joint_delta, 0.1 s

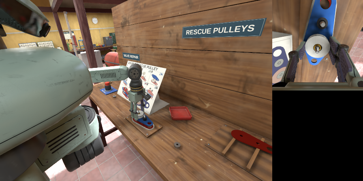R joints -74 107 74 129 67 92 39, 573 33 55, 0 0 -100, -99 12 0, 55. Torso joints 604. Base. Camera 123 -324 467, 71 57 -42, 59 -80 -8

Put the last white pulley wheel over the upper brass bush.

R500500500500500500500512
